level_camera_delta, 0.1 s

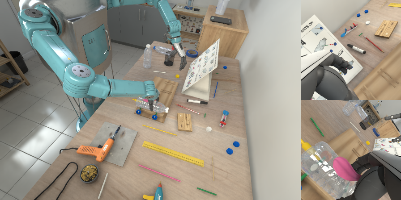R 63 643 588, 11 99 -5, 33 1 94, 54, tips 16 9 125, 24 78 126, 6 78 126. L 191 536 858, -26 96 -2, -85 -22 48, 94, tips 16 7 124, 21 -101 126, 4 -101 126. Base. Camera 1471, 5 72 70, 100 -7 0

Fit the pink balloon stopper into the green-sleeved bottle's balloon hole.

R500501500500500500486t500505500i500498500m500498500 L500500500500500500501t500500500i500500500m500501500
